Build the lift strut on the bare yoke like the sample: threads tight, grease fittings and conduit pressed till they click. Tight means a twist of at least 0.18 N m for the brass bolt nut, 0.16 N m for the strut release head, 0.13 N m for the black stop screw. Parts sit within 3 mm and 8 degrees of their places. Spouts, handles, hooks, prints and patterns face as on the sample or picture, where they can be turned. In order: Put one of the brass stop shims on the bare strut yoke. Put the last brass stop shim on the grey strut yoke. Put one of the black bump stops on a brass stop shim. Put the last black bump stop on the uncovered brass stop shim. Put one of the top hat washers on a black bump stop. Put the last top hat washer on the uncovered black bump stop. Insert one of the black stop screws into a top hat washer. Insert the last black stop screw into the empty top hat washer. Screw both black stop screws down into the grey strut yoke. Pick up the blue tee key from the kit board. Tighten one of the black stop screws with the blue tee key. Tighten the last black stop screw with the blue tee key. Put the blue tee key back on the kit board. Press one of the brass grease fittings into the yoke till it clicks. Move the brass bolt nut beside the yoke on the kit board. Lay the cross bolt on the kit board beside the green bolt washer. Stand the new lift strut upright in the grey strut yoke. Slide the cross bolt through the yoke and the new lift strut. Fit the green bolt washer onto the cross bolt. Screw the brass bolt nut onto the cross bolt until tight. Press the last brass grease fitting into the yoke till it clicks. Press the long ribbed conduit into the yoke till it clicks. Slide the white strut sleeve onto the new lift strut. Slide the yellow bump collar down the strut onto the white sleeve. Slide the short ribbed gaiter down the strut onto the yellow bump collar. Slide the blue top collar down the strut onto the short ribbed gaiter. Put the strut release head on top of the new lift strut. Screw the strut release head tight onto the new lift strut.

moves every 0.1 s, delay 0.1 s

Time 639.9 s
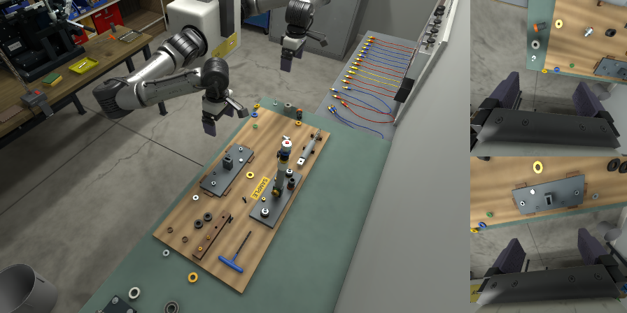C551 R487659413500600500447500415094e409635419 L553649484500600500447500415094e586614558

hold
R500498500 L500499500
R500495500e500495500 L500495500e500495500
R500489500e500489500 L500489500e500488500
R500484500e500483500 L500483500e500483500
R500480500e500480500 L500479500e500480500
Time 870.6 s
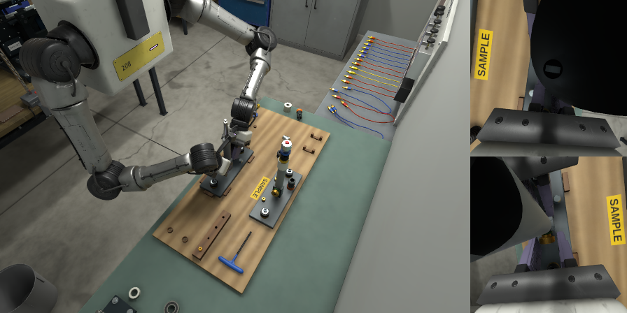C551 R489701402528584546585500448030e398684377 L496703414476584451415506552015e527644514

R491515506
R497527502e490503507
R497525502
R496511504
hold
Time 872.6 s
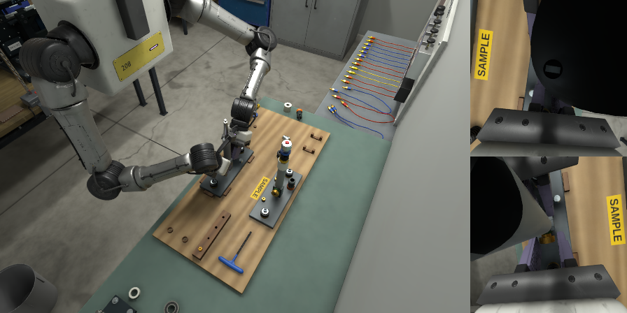C551 R490699402528584546585500447030e398684377 L496703414476584451415506553015e527644514

R491515505
R498527501e491503507
R504524500
R508508498
R507486496
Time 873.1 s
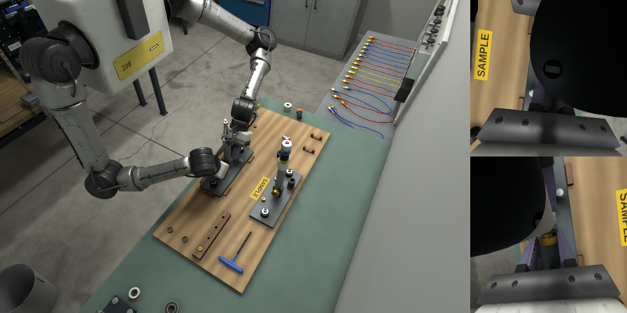C551 R489706402529584546585500447030e395685379 L496703414476584452415506553015e527644514

R503473498
R500481500
R497497501
R494510501
R496513498
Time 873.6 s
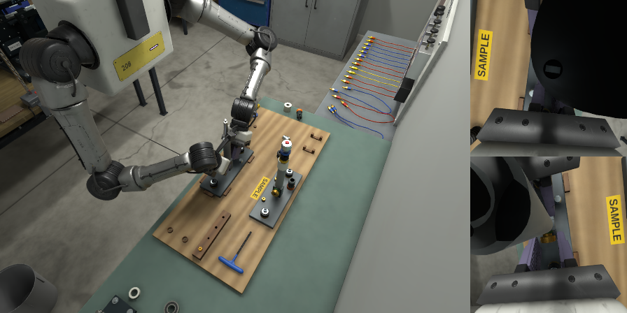C551 R489700402528584546585500447030e398684377 L496703414476584452415506553015e527644514

R499509497499500497500
R500503499497500494500
R501500500494500490500
R502499500491500487500
R501500499490500485500e482502506
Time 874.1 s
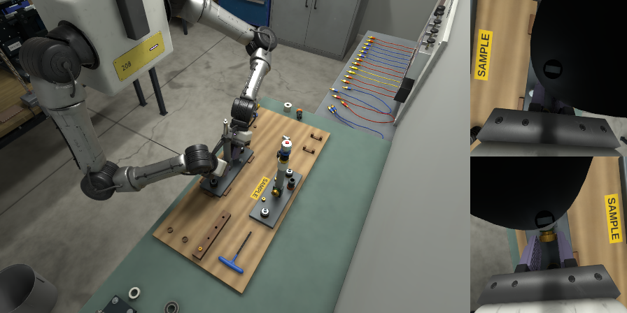C551 R488703401538583541584487448030e393685378 L496703414476584452415506553015e527644514

R501500499490500484500
R501499499491500484500
R502499499491500484500
R502499499490500484500
R501500499490500484500
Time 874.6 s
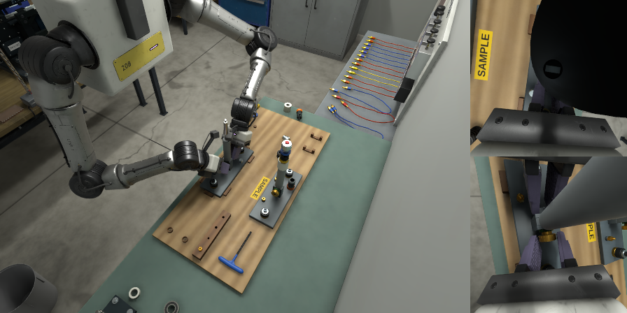C551 R489703401561575526576454454030e382685380 L496703414476584452415506553015e527644514

R501499499490500484500
R501499499491500485500
R501499500493501489500
R501500500496501493500
R501499500498500496500
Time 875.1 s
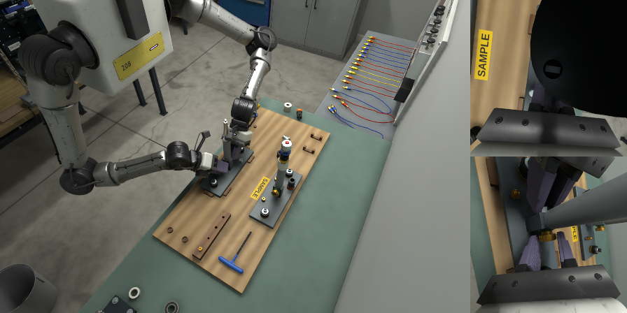C551 R489703401578560515561430463030e373685383 L496703414476584452415506553015e527644514

hold
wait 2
R500500500500500500487
Re499501504
hold
hold
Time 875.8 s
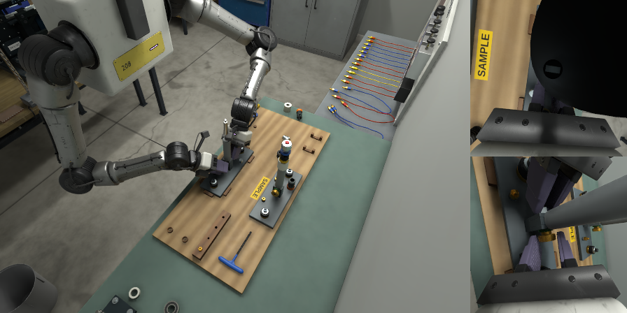C551 R490703401580558514559428464029e372685384 L496703414476584452415506553015e527644514

R500500500
hold
R500500500501500502500 L500500499499500498500
R500501500503500504500 L501499499498500497500
R500501500505500508500 L501500499496500494500
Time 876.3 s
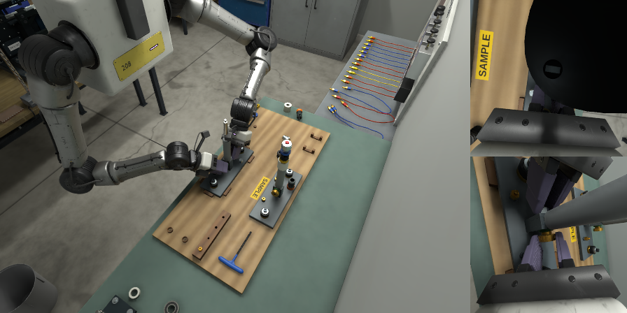C551 R490703401579560515561430463025e372685385 L496703414478584451415508553015e527644514

R499501500508500513500 L501500499494500490500
R499501501511500517500 L501499499491500486500
R498501501513500520500 L502499499490500484500
R498501501513500522500e527500495 L502498499489500483500
R498501501513500523500 L502498499489500482500
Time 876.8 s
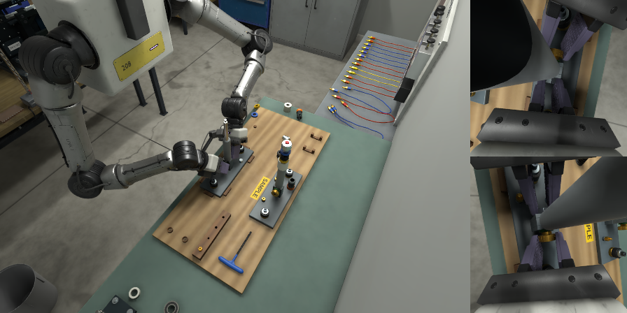C551 R489703401558576528577458453025e381685380 L497703414497579439420535549015e523649518

R497501501514501523500 L502498499489500482500
R497501501514501522500 L502498499489500482500
R497501502514500522500 L502498499492500486500
R497500502514500523500
R497500502514500523500 L501498499499501498500
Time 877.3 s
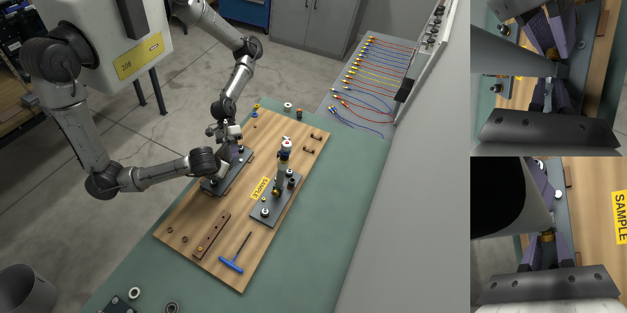C551 R488703402524584549585506447025e396684378 L497703414518566427434563540015e514658524

R497500502514499522500e524494494
R497500502514499522500e522490485
R496499502514499523500e521487479
R496499502513499522500e519487479
R496499502512499520500e517487480
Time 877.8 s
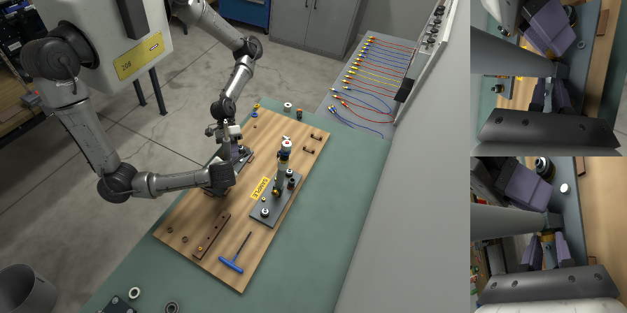C551 R487703402491571570572553455025e409680372 L497703414518565426434564541015e514658524

R497499502509499516500e513489484
R497499502506499511500e509492490
R497500502504500506500
hold
hold
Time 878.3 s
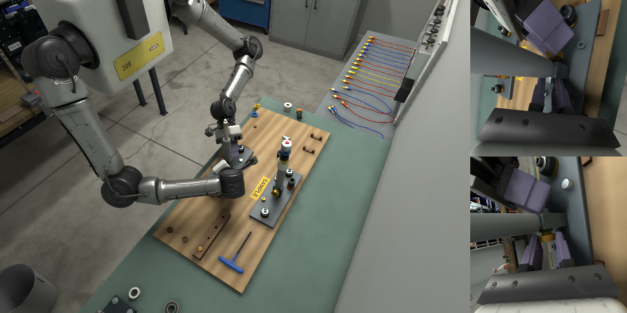C551 R487703402478559578559572463025e416675365 L497703414518565426434564541015e514658524

R500500500500500500500
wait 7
R500500500500500500510
R500500500500500500508
hold
hold
hold
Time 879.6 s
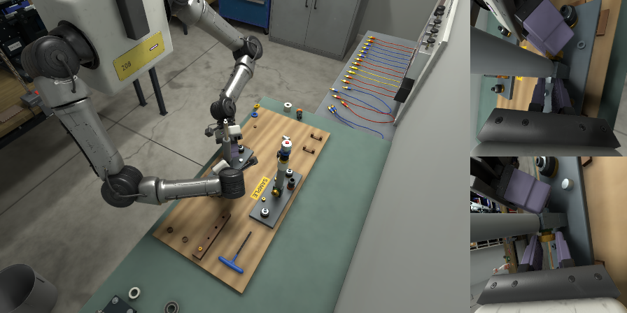C551 R487703402478559578559572463025e416675365 L497703414518565426434564541015e514658524

hold
R501500499
hold
hold
hold
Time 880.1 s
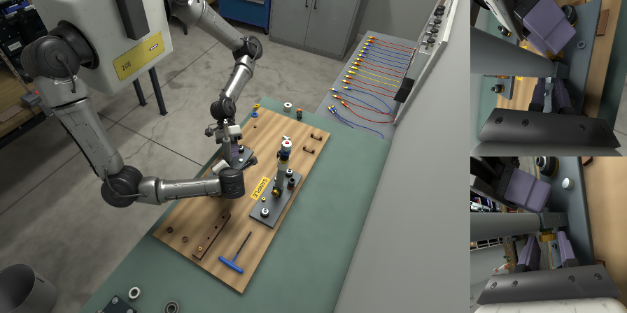C551 R487703402478559578559572463033e416675365 L497703414518565426434564541015e514658524

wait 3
R502500500501499500500
hold
R501499499
hold
R501500499500500500497
R501500500
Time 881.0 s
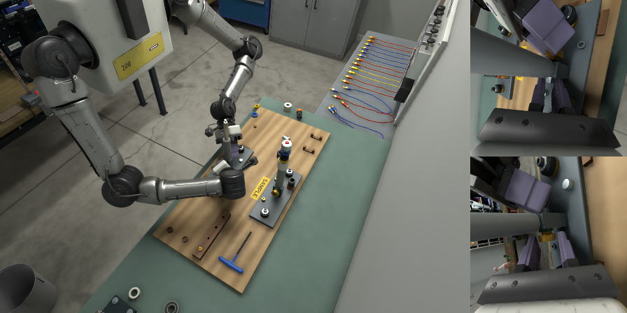C551 R487703402477558578559572464033e416675365 L497703414518565426434564541015e514658524

hold
R500500500498500499500
R499500501497500496500e494499494
R499500501495500492500e490497488
R500501499493500488500
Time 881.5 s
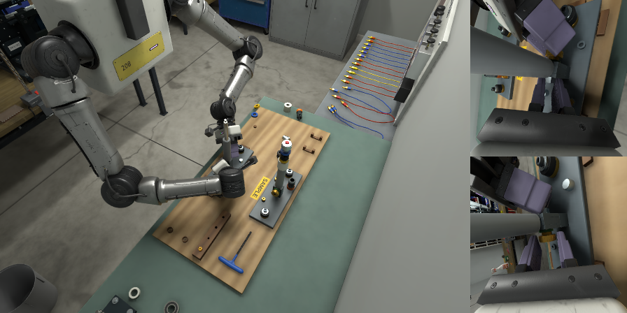C551 R487703403478560577561570462030e415675364 L497703414518565426434564541015e514658524

R501501498491500485500 L501498499500500500500
R501501499490500484500 L501498499501500502500
R502501499490500484500 L501499499502500504500
R503500499491500484500 L501499500503500506500
R502500499491500484500 L501499500504500508500
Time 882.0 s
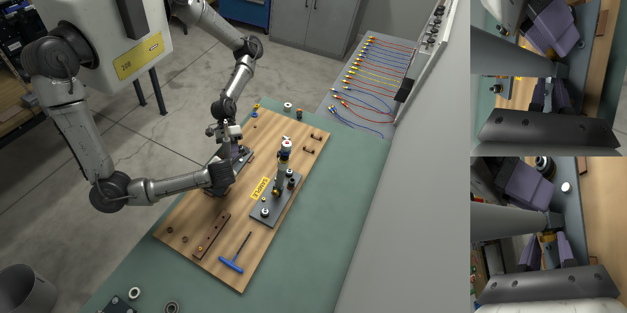C551 R487703402497576565576544453030e408675360 L497703414516567428433561542015e515657524

R502500499490500484500 L501499500505500509500
R502500499490500484500 L501499500505500509500
R502500499491500485500 L501499500505499509500
R502500499493500488500 L501499500505499509500
R502500499495500491500 L501499500506499509500
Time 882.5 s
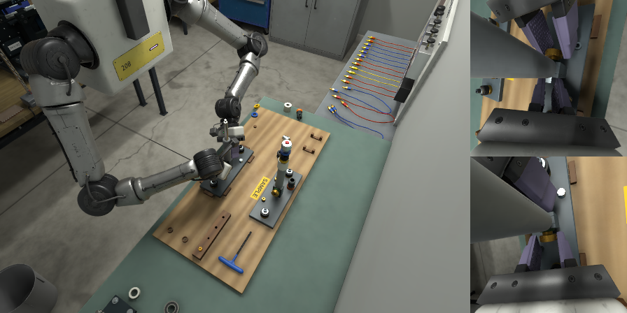C551 R488703402520584551585511448030e400676359 L497703414506574433425548547015e519653521

R502503500497500494500 L501499500506500509500
R502509502 L501499500505500509500
R504509501 L500499500505499510500
R507504498 L500499500505499510500
R506491497 L500499500505499509500
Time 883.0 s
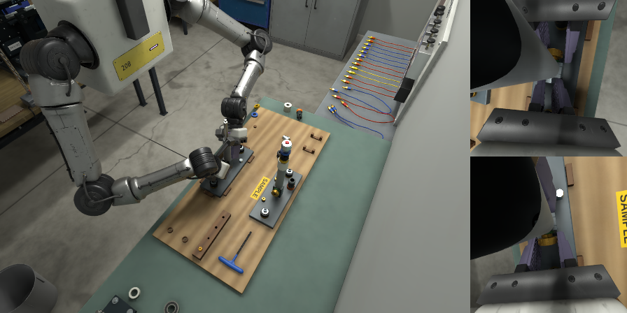C551 R489706402528584547585500448030e397676359 L497703414494581441419530551015e523649518

R504475498 L500499500505499509500
R500473500499501500500 L500499500505500509500
R494484503 L500499500505500509500
R491506505 L500499500504500507500
R494525504 L500499500503499505500
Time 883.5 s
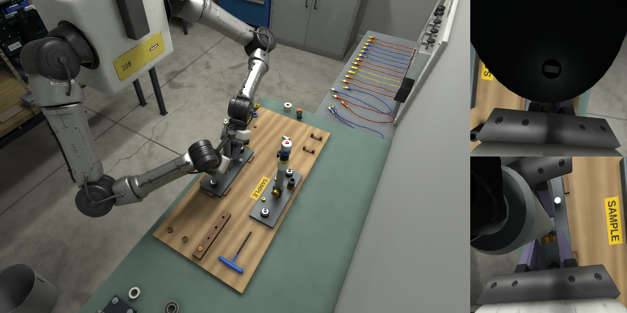C551 R489698402528584546585500447030e399675358 L496703414481584449416513553015e526645515

R501527500 L500499500502499504500
R506516499
R508496497
R506476496
R504473497
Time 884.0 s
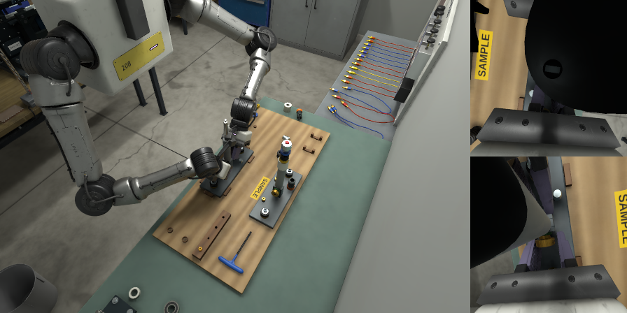C551 R490706402528584546585501448031e399676359 L496703414477584451415507553015e527645514

R503484497
hold
hold
R500500501
R495499504
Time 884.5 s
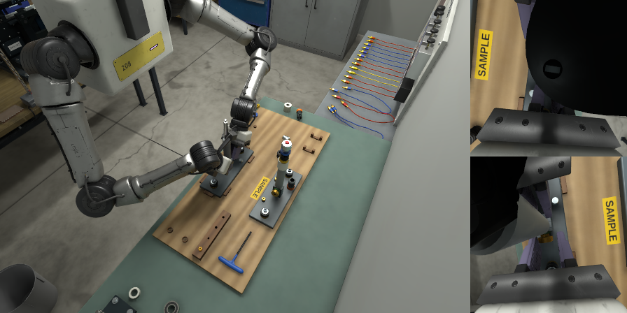C551 R490699401528584546585500447030e400675357 L496703414477584451415507553015e527645514

R489502507
R491516505
R498527501
R503526499
R507509498
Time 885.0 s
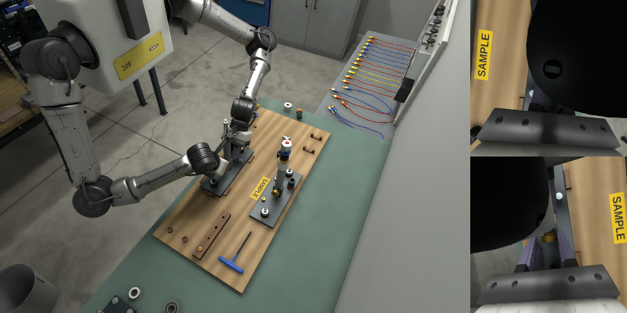C551 R488704402529584545585499447031e397676358 L496703414477584452415507553015e527644514

R508487497 L501499499500500500500
R503472498
R497476501
R492492504
R492514505
